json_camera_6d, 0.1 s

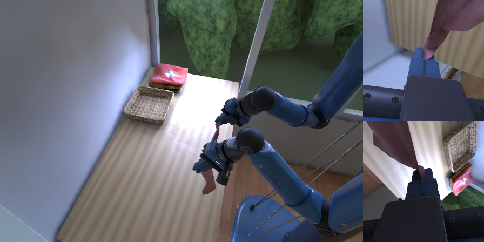R 149 -2 941, -48 30 83, -75 -63 -20, 6. L 55 153 802, -56 45 70, 75 64 19, 5. Base. Camera 1036, 3 -66 -75
{"right": {"position": [0.149, -0.002, 0.941], "rotation": [-0.462, 0.714, -0.526, -0.749, -0.632, -0.200], "gripper": 0.006}, "left": {"position": [0.055, 0.153, 0.802], "rotation": [0.357, -0.630, 0.690, 0.747, 0.636, 0.194], "gripper": 0.005}, "base": [0.000, 0.000, 0.000]}

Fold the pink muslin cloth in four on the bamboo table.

{"right": {"position": [0.149, -0.002, 0.941], "rotation": [-0.462, 0.714, -0.527, -0.749, -0.632, -0.199], "gripper": 0.000}, "left": {"position": [0.055, 0.153, 0.802], "rotation": [0.358, -0.628, 0.691, 0.746, 0.637, 0.192], "gripper": 0.000}, "base": [0.000, 0.000, 0.000]}
